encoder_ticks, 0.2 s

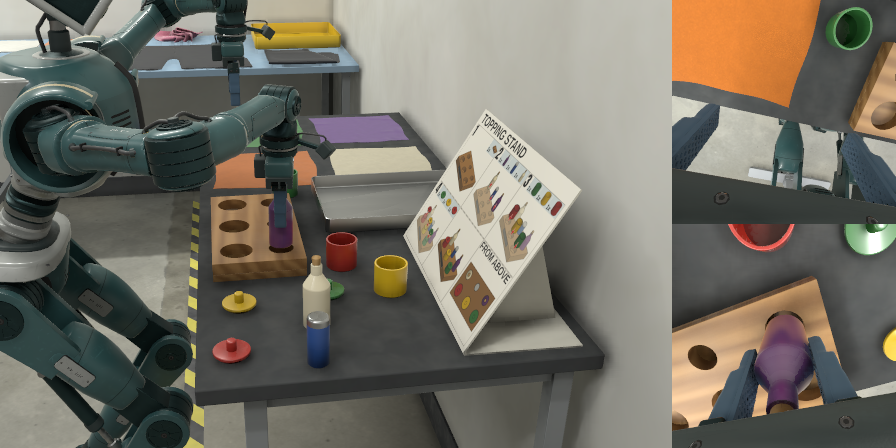R joints 103 52 -98 114 -81 89 -111, 410 -201 903, -1 1 -100, -13 -99 -1, 44. L joints 129 58 -103 120 118 -98 62, 348 228 1021, 0 0 -100, 0 -100 0, 110. Torso joints 293. Base. Camera 304 -1444 1448, 15 90 -41, 99 -16 1
3223,2635,935,3348,1128,3055,790,44,3521,2707,876,3415,3393,937,2752,110,293,0,0,2048

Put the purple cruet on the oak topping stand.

3217,2634,932,3348,1122,3049,790,34,3521,2707,876,3415,3393,937,2752,110,293,0,0,2048
